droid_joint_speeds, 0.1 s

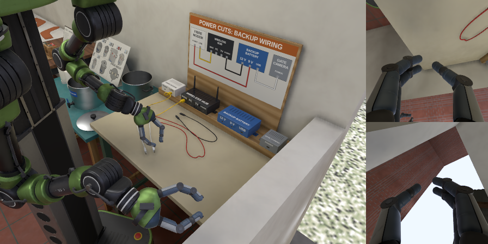R joints 1 -19 141 -16 -57 -52, 530 -202 324, 93 35 -8, -26 81 53, 22, tips 0 -20 146, 12 19 147, -12 19 147. L joints -26 -60 142 -56 -44 -69, 274 195 130, 54 -29 -79, 67 72 20, 20, tips 0 19 146, 12 -18 147, -12 -18 147. Torso joints 695. Base. Camera 593 -575 865, -20 77 -61, 96 27 2

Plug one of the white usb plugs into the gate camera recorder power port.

[0.00, 0.00, 0.00, 0.00, 0.00, 0.00, 0.82, 0.000, 0.000, 0.000, 0.000, 0.000, 0.000, 0.000, 0.000, 0.000, 0.22, -0.03, 0.04, 0.52, -0.18, -1.06, 0.84, 0.000, 0.000, 0.000, 0.000, 0.000, 0.000, 0.000, 0.000, 0.000, 0.000, 0.000, 0.000, 0.00]
